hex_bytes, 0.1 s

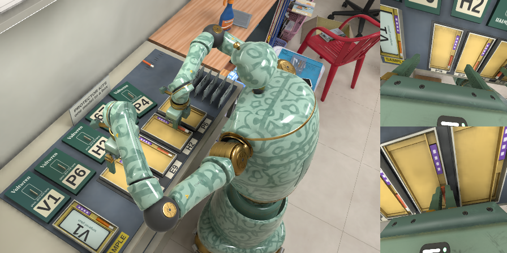R 56 1033 820, 0 100 -1, 49 1 87, 9. L -118 920 583, 1 100 -1, 50 1 86, 110. Base. Camera 1898, 8 78 62, 99 -11 0

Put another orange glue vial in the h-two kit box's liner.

800800800800800800F01800800800800800800000800800800
